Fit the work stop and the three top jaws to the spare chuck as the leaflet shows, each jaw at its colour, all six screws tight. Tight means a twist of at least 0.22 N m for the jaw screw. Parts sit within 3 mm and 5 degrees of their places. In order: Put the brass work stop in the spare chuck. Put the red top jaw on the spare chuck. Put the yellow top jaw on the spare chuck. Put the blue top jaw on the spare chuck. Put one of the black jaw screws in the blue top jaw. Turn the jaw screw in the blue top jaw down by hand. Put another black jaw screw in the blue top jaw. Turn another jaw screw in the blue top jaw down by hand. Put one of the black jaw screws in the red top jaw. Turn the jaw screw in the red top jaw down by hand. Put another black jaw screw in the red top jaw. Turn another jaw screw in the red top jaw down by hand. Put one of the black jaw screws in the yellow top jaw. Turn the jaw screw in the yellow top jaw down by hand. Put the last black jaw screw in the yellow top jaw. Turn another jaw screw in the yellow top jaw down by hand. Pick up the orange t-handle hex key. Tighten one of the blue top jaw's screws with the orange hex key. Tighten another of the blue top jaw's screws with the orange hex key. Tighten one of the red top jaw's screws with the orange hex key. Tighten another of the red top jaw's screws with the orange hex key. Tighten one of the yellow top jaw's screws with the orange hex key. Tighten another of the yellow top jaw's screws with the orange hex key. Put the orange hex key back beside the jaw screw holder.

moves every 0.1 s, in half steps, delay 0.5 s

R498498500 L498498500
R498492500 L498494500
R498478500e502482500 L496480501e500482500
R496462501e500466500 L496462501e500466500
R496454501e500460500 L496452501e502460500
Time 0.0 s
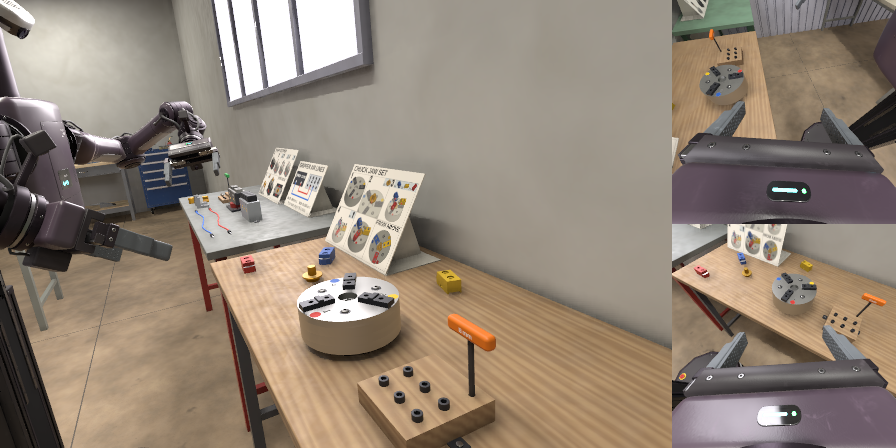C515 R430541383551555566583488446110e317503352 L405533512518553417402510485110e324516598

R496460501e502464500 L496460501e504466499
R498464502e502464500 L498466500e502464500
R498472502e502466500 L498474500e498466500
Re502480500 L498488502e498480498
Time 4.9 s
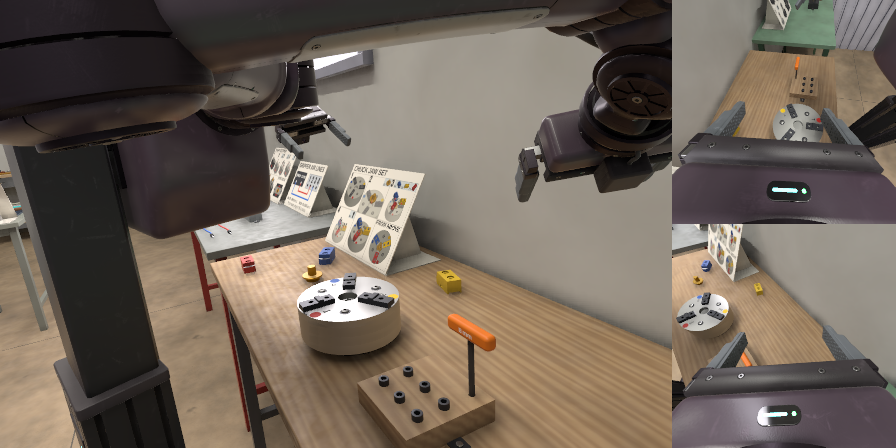C515 R565529367521555581598488483110e473491295 L492520476549553431415510447110e384504524

L473564567498440500500
L473564567498440500500
L471566568498440502500
L471570568498440502500
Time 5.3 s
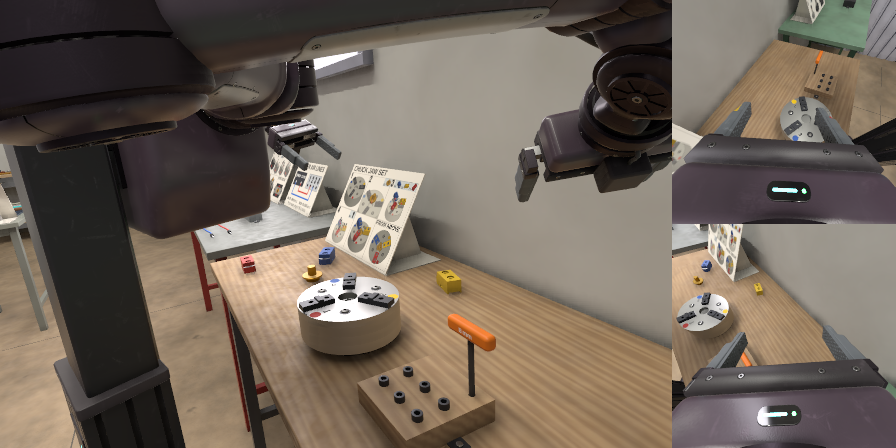C515 R565529367521555581598488483110e473491295 L489530485565554447433508426086e367498517

L472572563498440500500
L471576559498438500500
L472580553498438500500
L475582547496440501500
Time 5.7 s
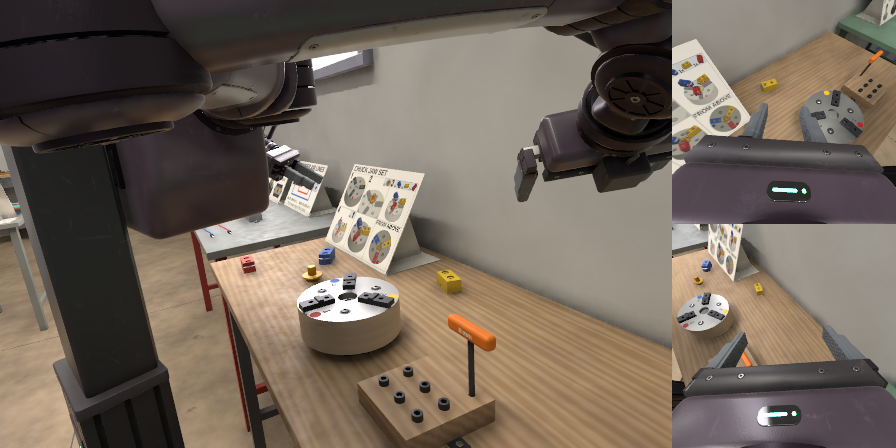C515 R565529367521555581598488483110e473491295 L484542498580554475466506406046e354483507

L478586538496440501500
L479588534498440500500
L482590525498442500500
L486586516498446498500e556630495
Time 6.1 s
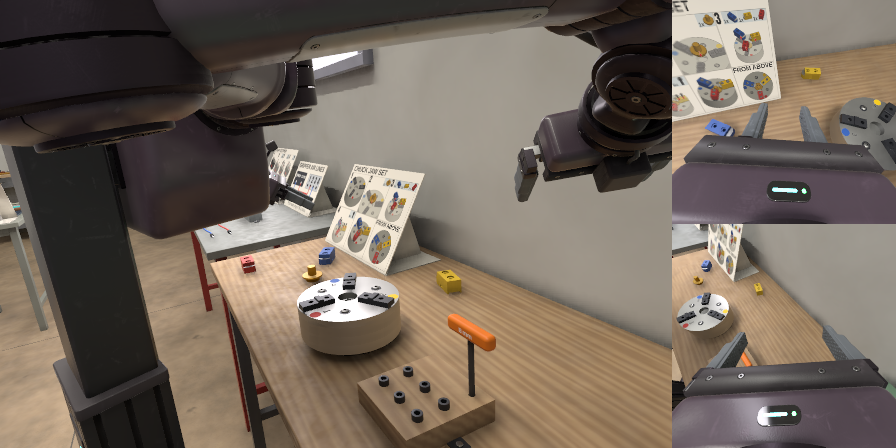C515 R565529367521555581598488483110e473491295 L477560514582556516517504402046e355483508

L491570506498460498500
L498548500500476500500
L500524498
L500506498
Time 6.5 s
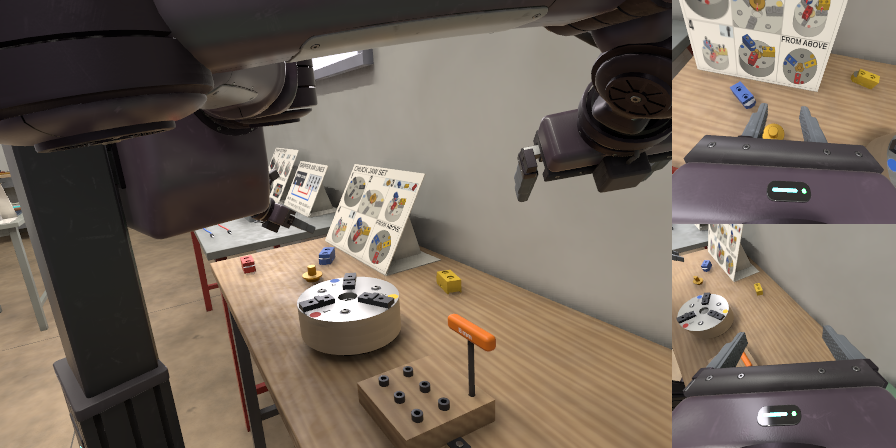C515 R565529367521555581598488483110e473491295 L472578524566557549559501419046e360502512

L500500500500500500500
hold
hold
L505516505
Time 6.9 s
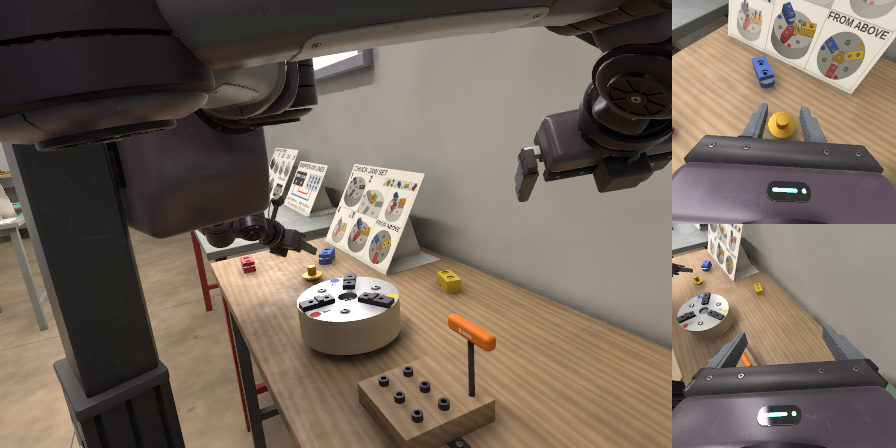C515 R565529367521555581598488483110e473491295 L470594526549557566581500441046e369523510

L510534513
L510544514
L508548513
L503542508
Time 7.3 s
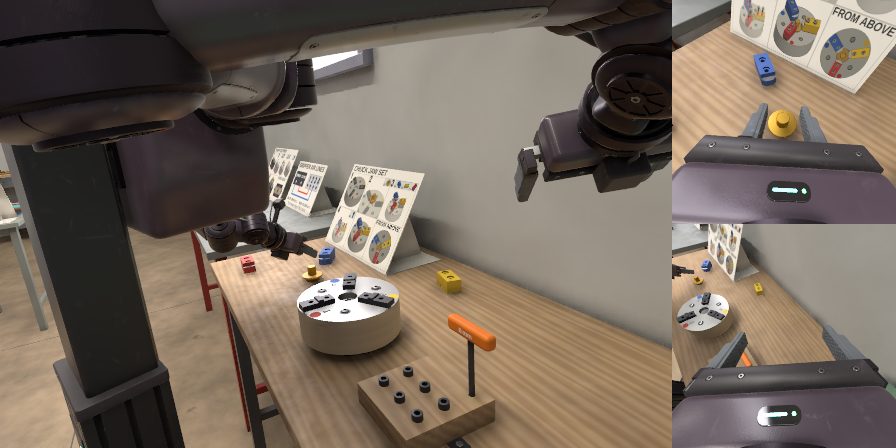C515 R565529367521555581598488483110e473491295 L470595526548558567581500442046e370525509

L500530502
L498516498
hold
hold
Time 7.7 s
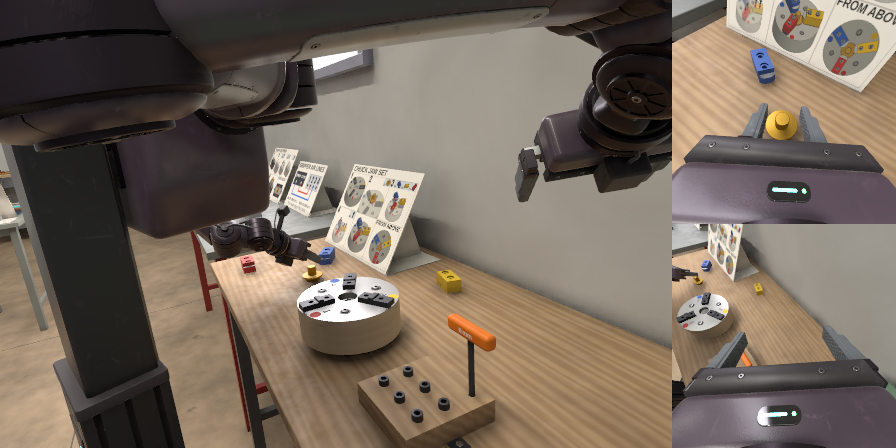C515 R565529367521555581598488483110e473491295 L472601529548557567581500442046e373528509

L498498498500500500460
L498498500502500500460
L498500500500500500460
hold
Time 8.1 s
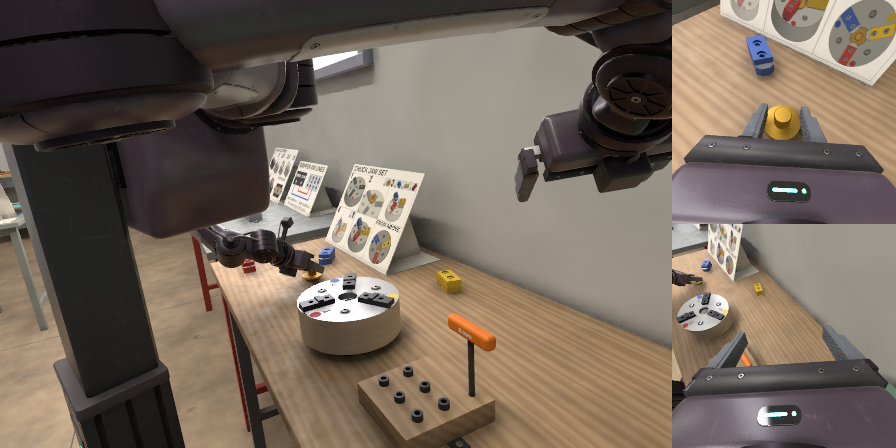C515 R565529367521555581598488483110e473491295 L473608530548557567581500442046e375532507

hold
L498498500500500498465
hold
L498498498502500500500
L498496498
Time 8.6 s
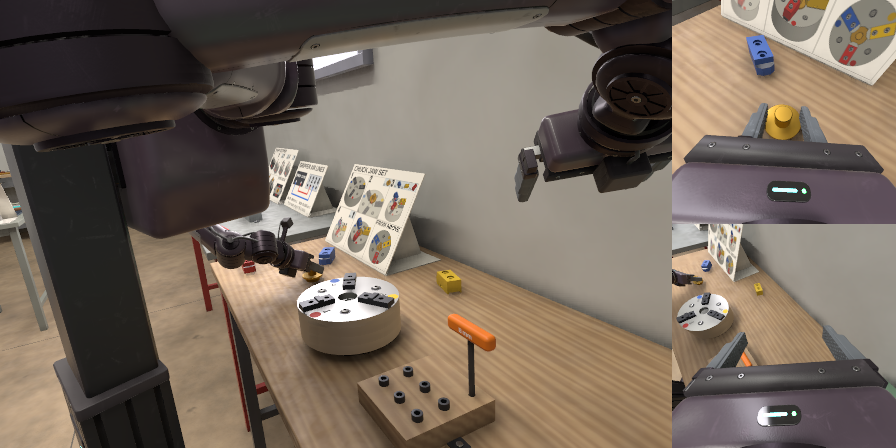C515 R565529367521555581598488483110e473491295 L472608530548557567581500442046e375532507

L498478500
L498458500
L498448500
L500452498
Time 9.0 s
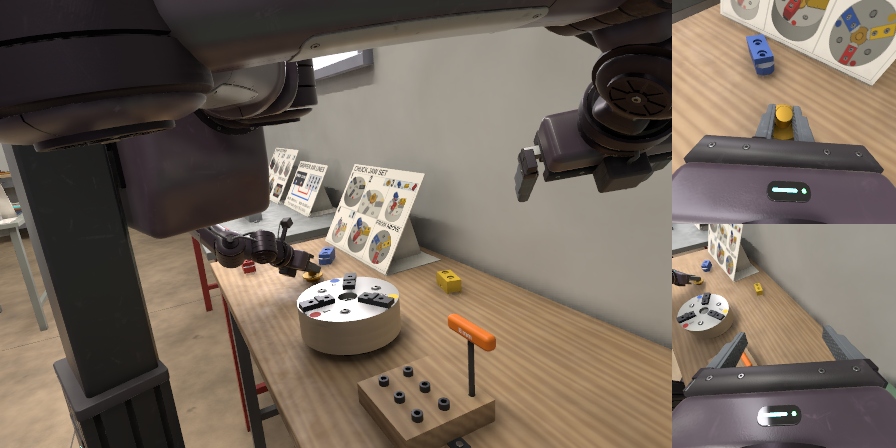C515 R565529367521555581598488483110e473491295 L472608530548557566581499442023e375531507

L500468500
hold
hold
hold
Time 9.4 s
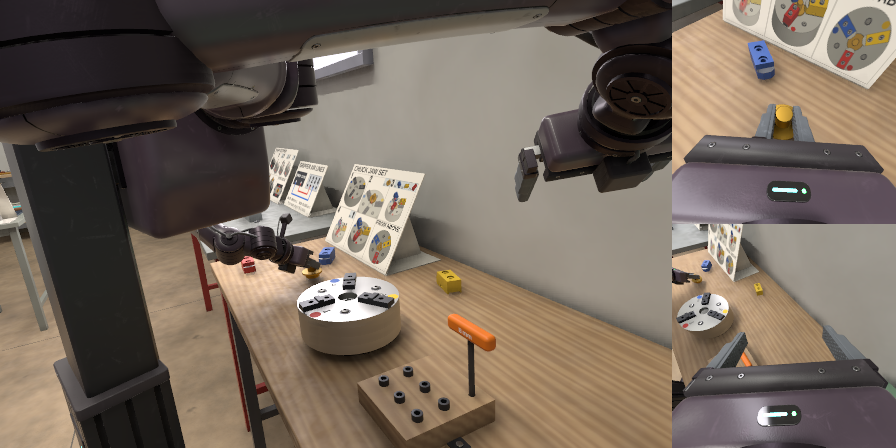C515 R565529367521555581598488483110e473491295 L472604530548557567581500442023e373530508

hold
hold
L496496499
hold
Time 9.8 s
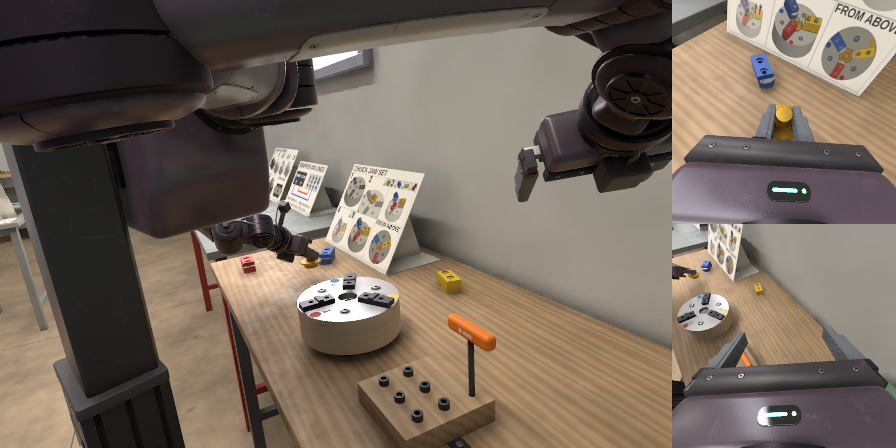C515 R565529367521555581598488483110e473491295 L472598530548557567581500442023e372527509

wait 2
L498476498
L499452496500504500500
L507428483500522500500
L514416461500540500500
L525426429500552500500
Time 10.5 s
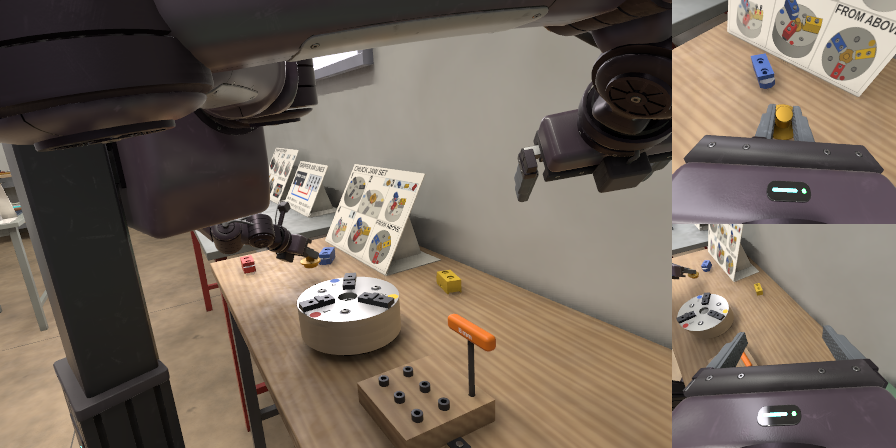C515 R565529367521555581598488483110e473491295 L472598530548557567581500442023e372526509

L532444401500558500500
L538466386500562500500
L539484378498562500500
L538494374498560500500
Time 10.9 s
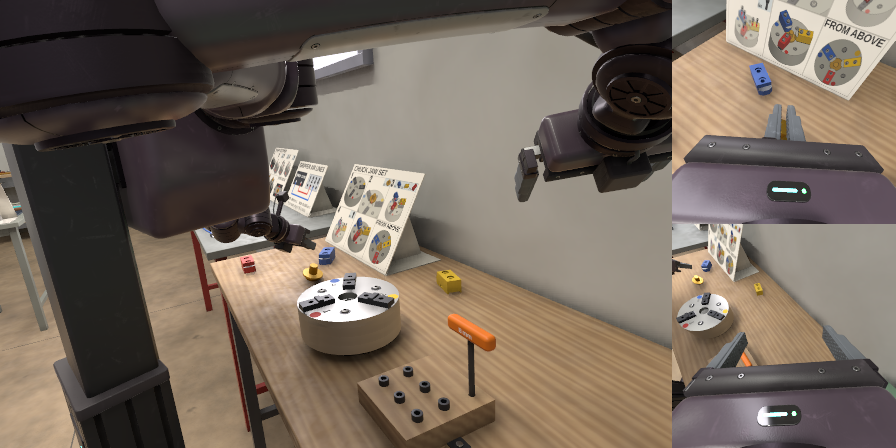C515 R565529367521555581598488483110e473491295 L473588528552557563577500436000e368519511

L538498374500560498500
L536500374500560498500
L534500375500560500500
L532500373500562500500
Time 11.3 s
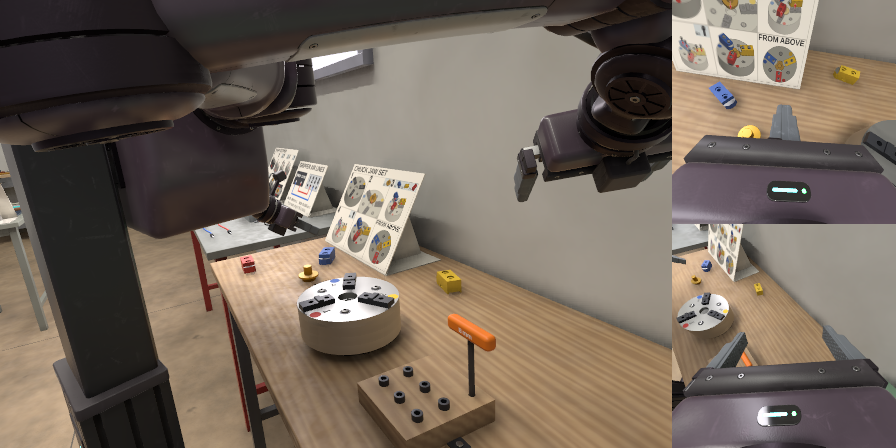C515 R565529367521555581598488483110e473491295 L479576512571557541550501413000e362506512

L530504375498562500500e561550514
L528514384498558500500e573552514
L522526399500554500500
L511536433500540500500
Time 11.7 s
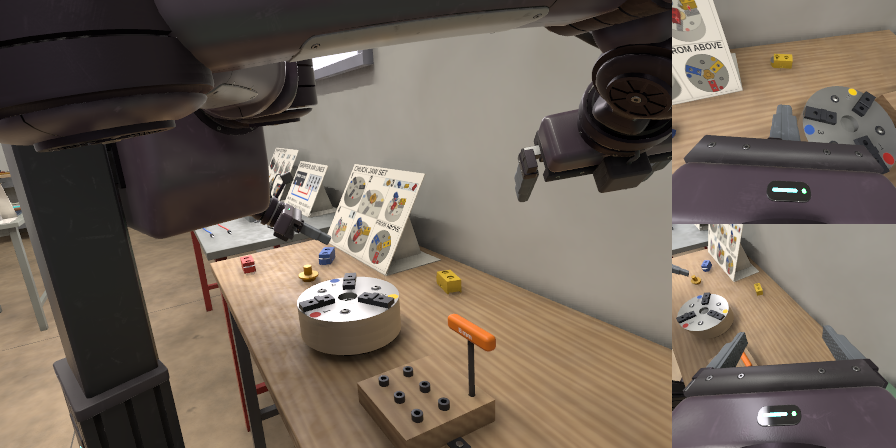C515 R565529367521555581598488483110e473491295 L488575482582557502502500400000e365511513

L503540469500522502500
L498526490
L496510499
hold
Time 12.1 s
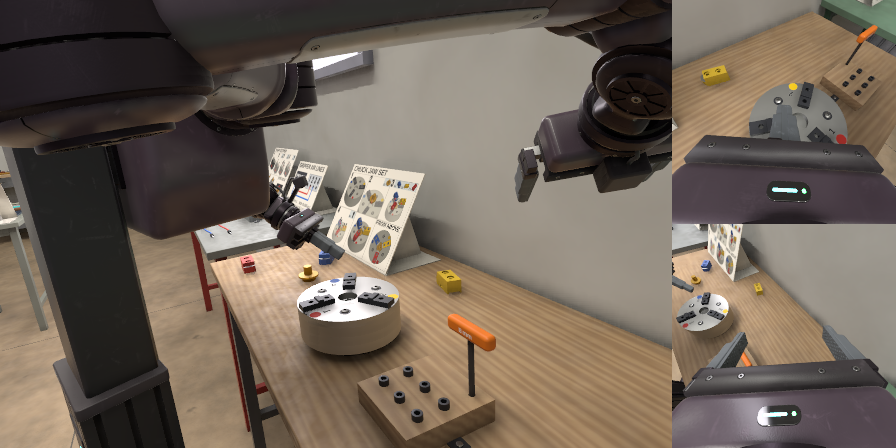C515 R565529367521555581598488482110e473491295 L495576455575557466459500409000e378522515

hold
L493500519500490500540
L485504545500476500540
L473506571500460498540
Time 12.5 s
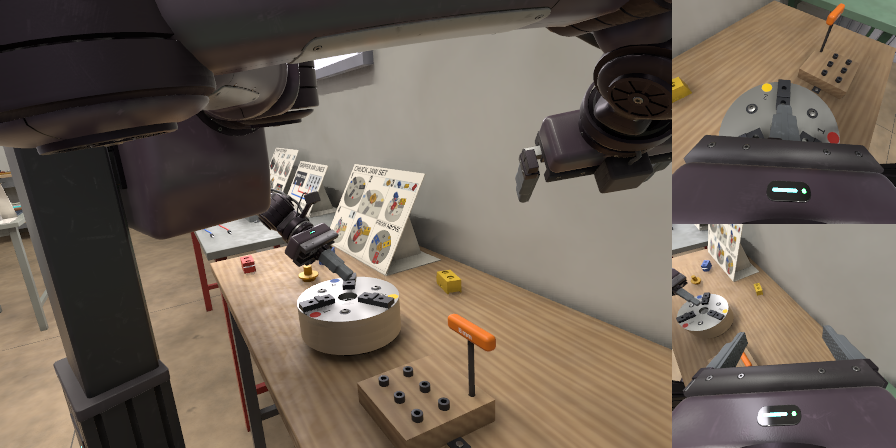C515 R565529367521555581598488482110e473491295 L498583446567557452442500419000e386528515

L467508593500448498540
L461510606500440500540
L460512612500438500527
L460510614500436500500
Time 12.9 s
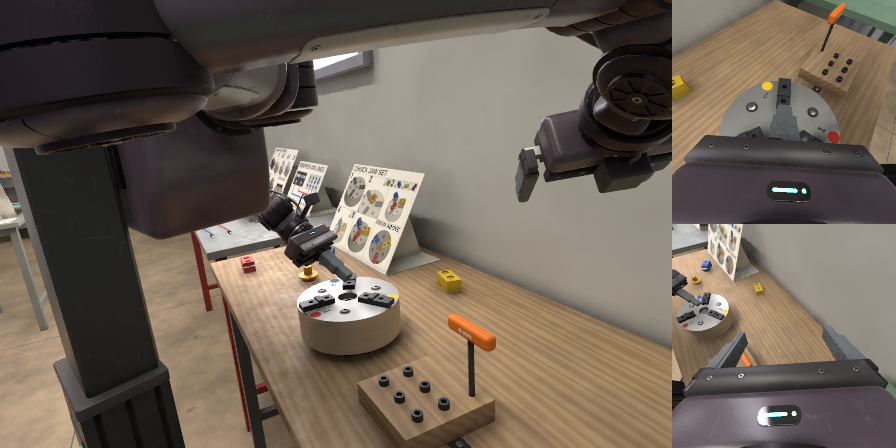C515 R565529367521555581598488483110e473491295 L497584448568557454444500417000e384527515

L458512616500436500500
L454512615500436500500
L452512615502436500500
L452510613502436500500
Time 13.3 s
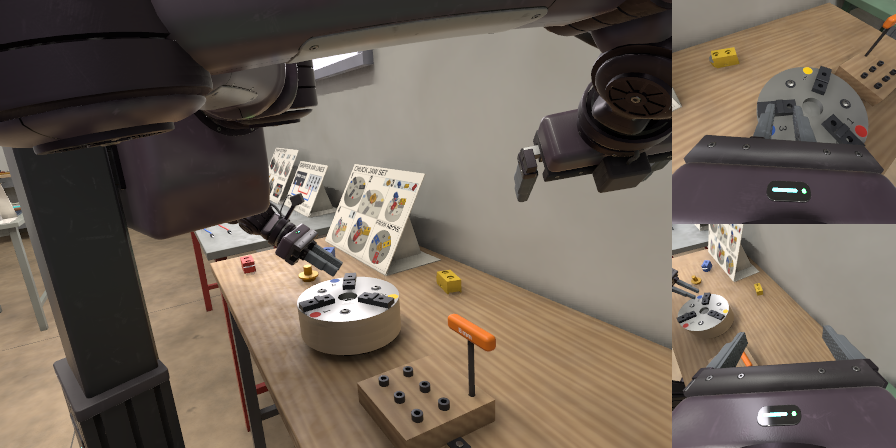C515 R565529367521555581598488483110e473491295 L491586467580557481477500403033e371520513

L451510611500436498500
L451512607500438500500
L455516599500442500500
L467520570502456500500
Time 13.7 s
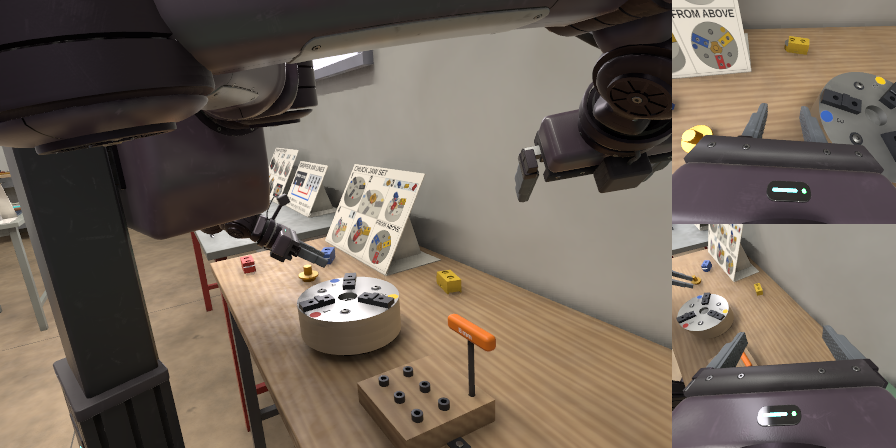C515 R565529367521555581598488483110e473491295 L482588492579558519524499403046e364516510

L480522540502472500500
L491514518
L497504505500496500500
hold
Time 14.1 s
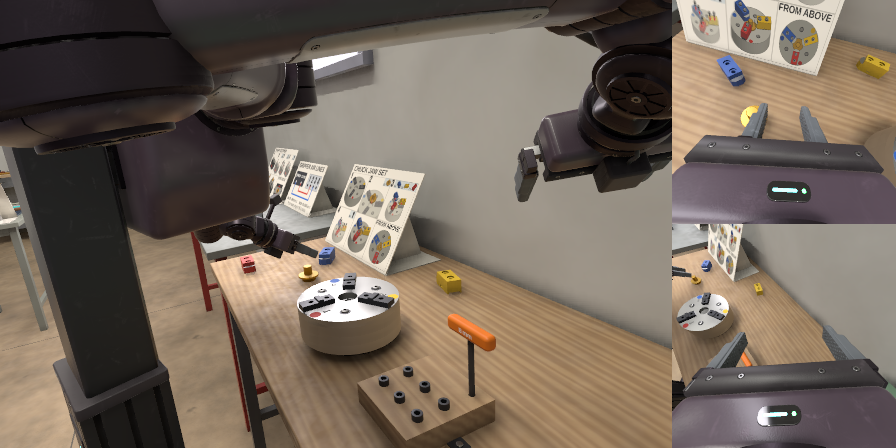C515 R565529367521555581598488483110e473491295 L471591516562558553566500424046e364518509

hold
L503516508e509504505
L509534515
L511544518
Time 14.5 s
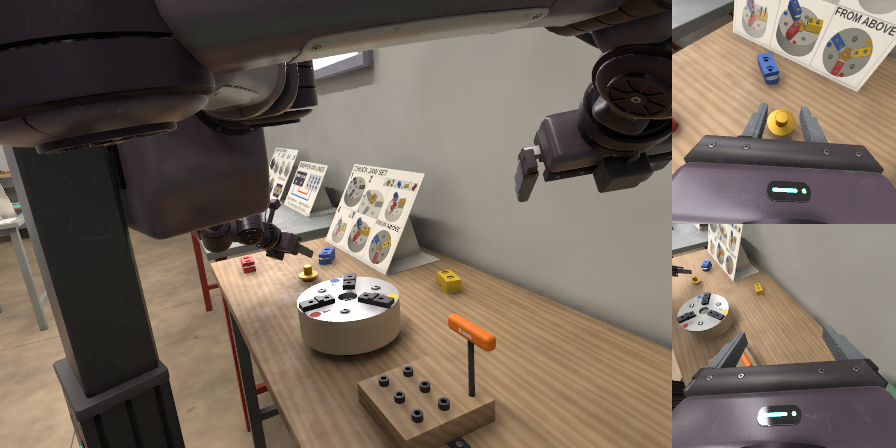C515 R565529367521555581598488483110e473491295 L467595527548557566581500441046e366524507

L509550515
L503542508
L500530500
L498516498
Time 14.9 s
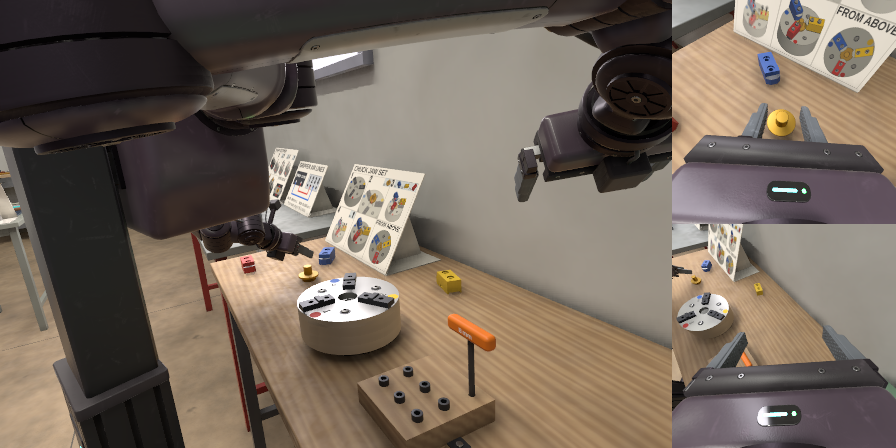C515 R565529367521555581598488483110e473491295 L467596527548557566581500442046e367525508

hold
hold
L498500500500500500460
L498500500500500500460
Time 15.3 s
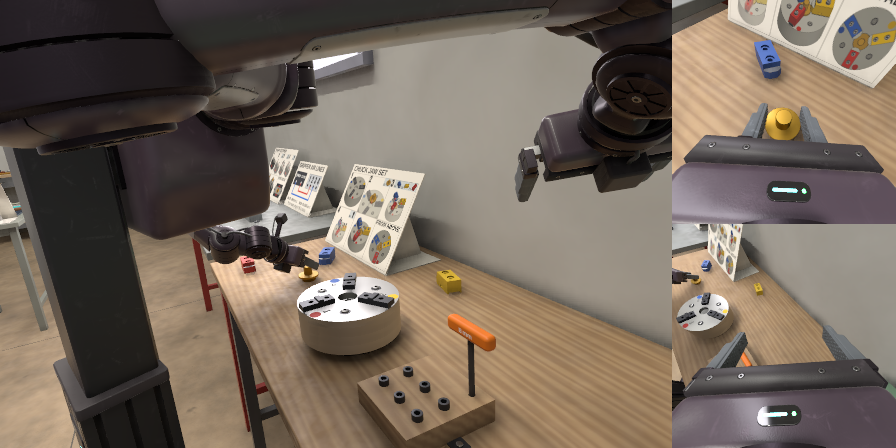C515 R565529367521555581598488483110e473491295 L469606531548557567581500442046e370530506

L500498498500500500460
hold
L498498500500500500465
L498500500
L498496500
L498480500
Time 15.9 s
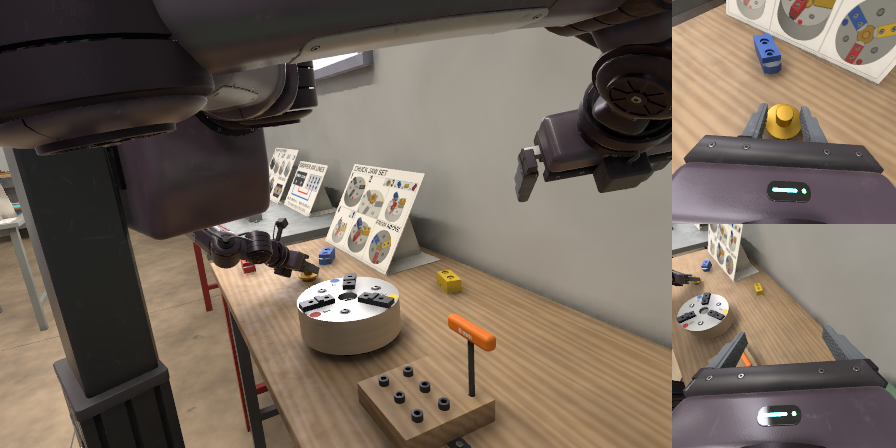C515 R565529367521555581598488483110e473491295 L469609531548557566581500442046e371531506

L498458500
L498448500
L498450498
L498468500
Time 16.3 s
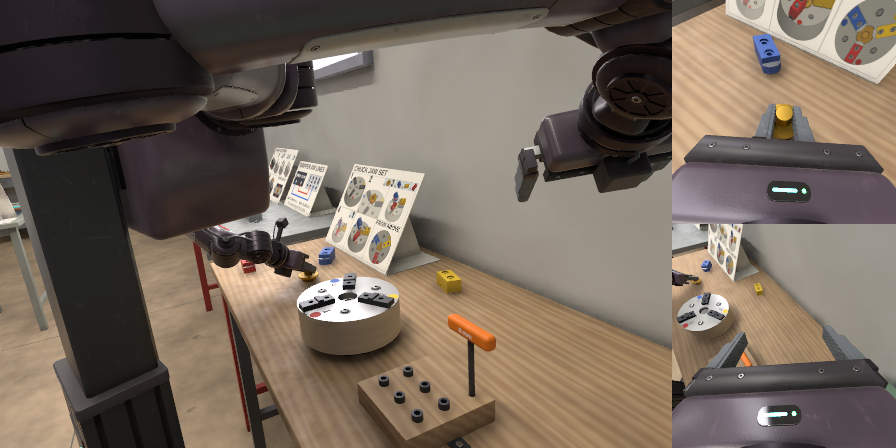C515 R565529367521555581598488483110e473491295 L469608531548557566581500442023e371531506

hold
hold
hold
hold
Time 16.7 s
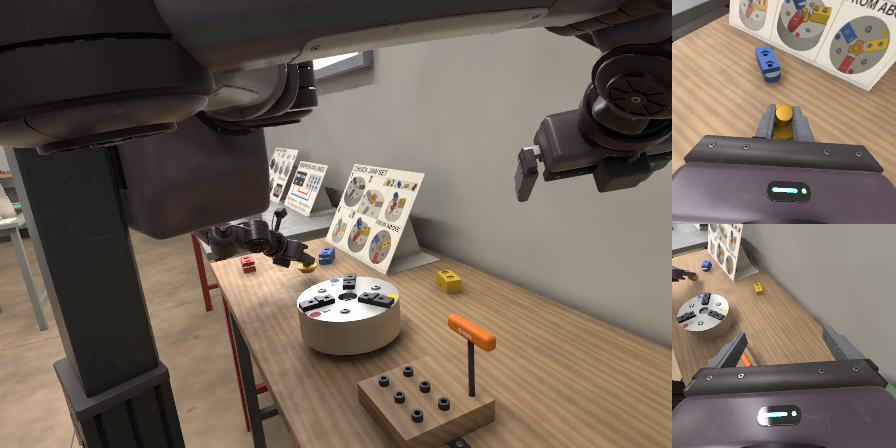C515 R565529367521555581598488483110e473491295 L469602531548558566581500442023e369527507

L501478494502510500500
L506458485502520500500
L513440466500534498500
L521432444500546500500
L531438418500552500500
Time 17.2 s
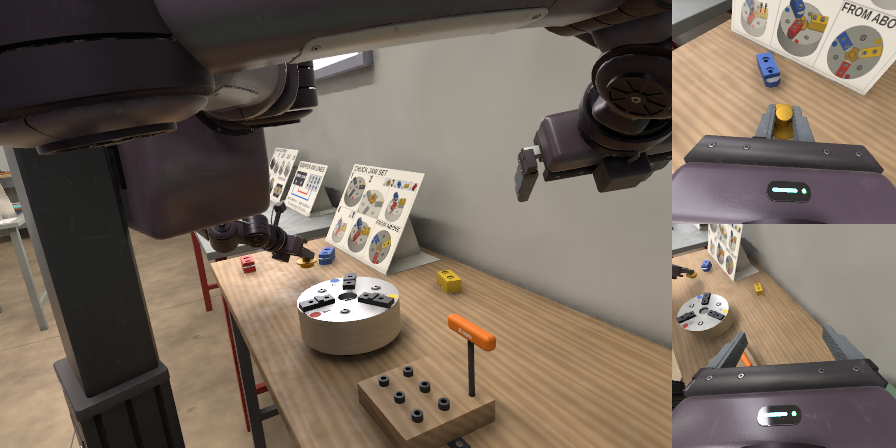C515 R565529367521555581598488483110e473491295 L469598531548558566581500442023e368525508

L538454398500554500500
L540472388500556500500
L540486386500558498500
L540494384500558498500
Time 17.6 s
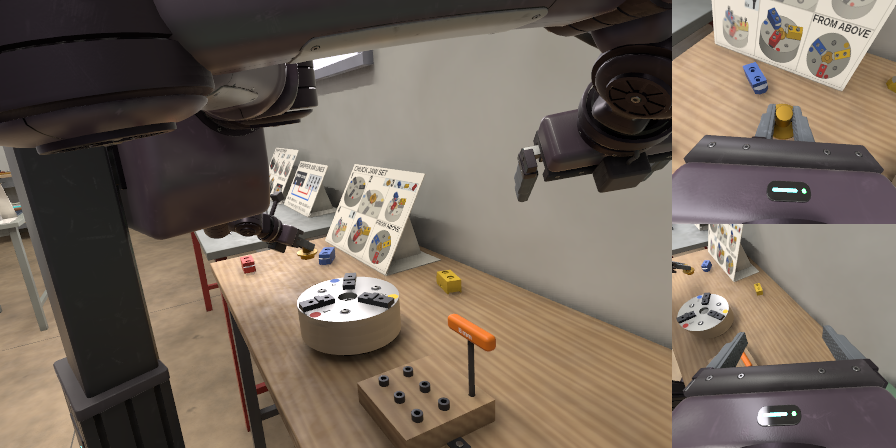C515 R565529367521555581598488483110e473491295 L471591527557557559572500430023e364517510

L537496382500556500500
L535496381500556500500
L535498381500556498500
L535498383500556498500
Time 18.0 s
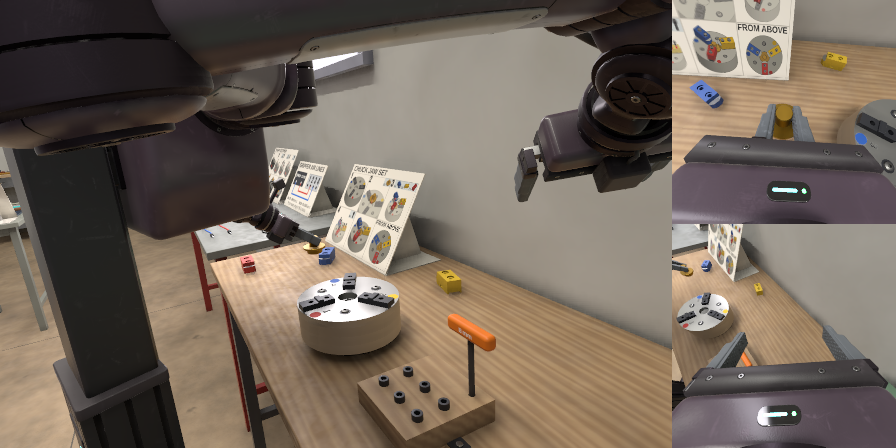C515 R565529367521555581598488483110e473491295 L480580504577558528533501406023e361507511

L534498385500556500500e559550511
L530498390500554500500e569550511
L526502400500550500500e572548506
L515512431500536500500e555538501
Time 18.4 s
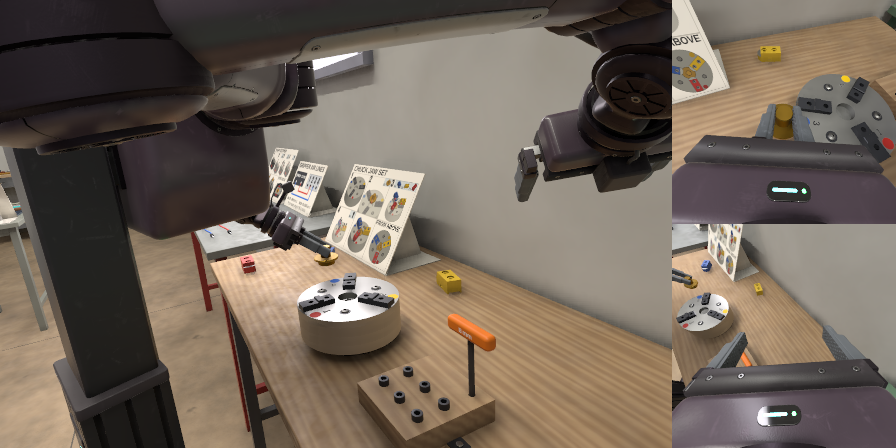C515 R565529367521555581598488483110e473491295 L488580478582558494492501400023e365513512

L506518463500518498500e532524497
L499514484500508498500
hold
L498498500500500500500
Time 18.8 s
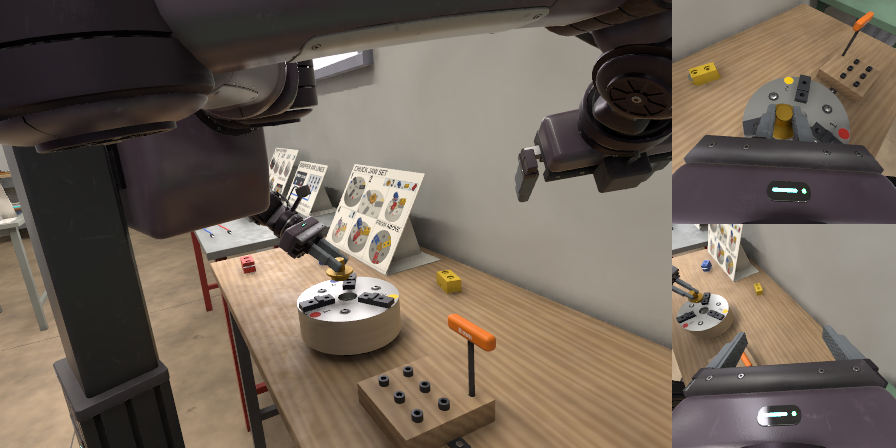C515 R565529367521555581598488482110e473491295 L495580457574557465457501410023e376524514

hold
hold
L498508502500500502500
L499518504501498504500
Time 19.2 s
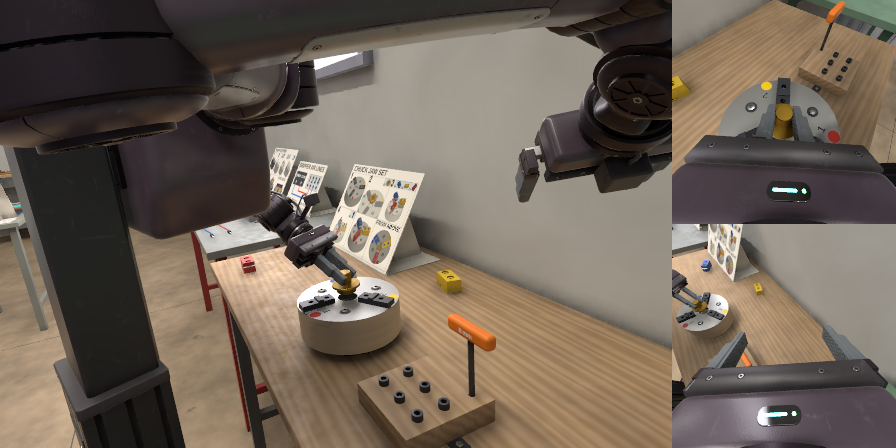C515 R565529367521555581598488483110e473491295 L497584446567557452441501419023e384529513

L496520503501498504500
L496516501
L498514500
L496514501
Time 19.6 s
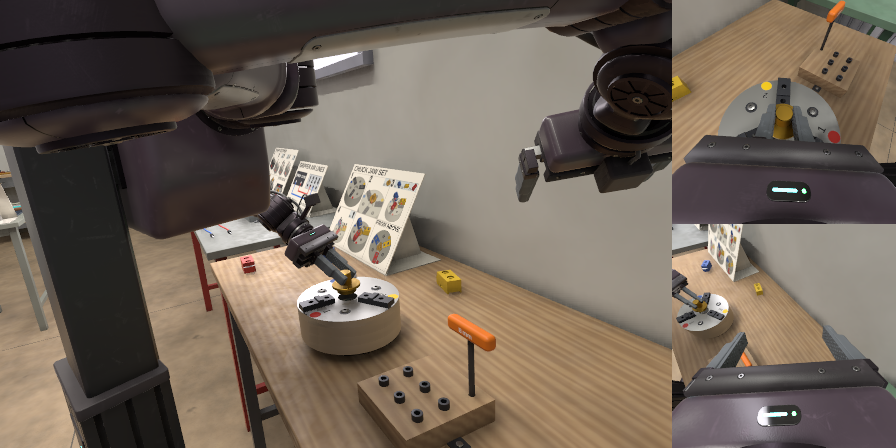C515 R565529367521555581598488483110e473491295 L497584446567558453442501419023e385530513

hold
L496500501
hold
hold
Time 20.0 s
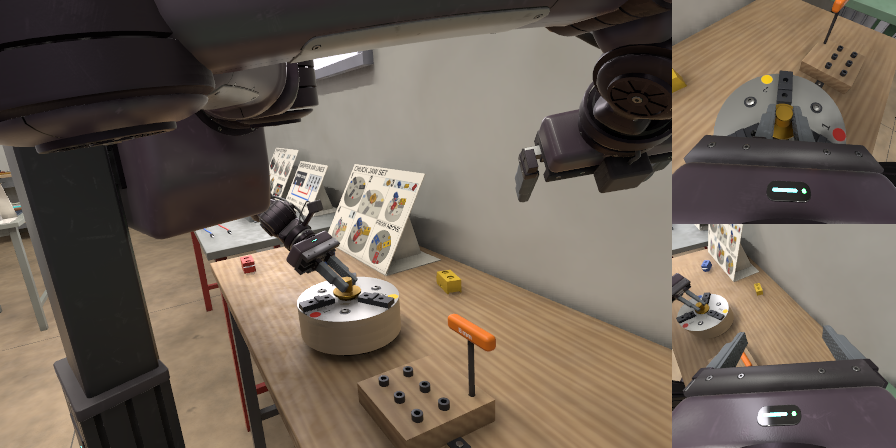C515 R565529367521555581598488483110e473491295 L497588447566559453442500418023e386531513

L496500501500500500515
hold
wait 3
L498498500
L498496500
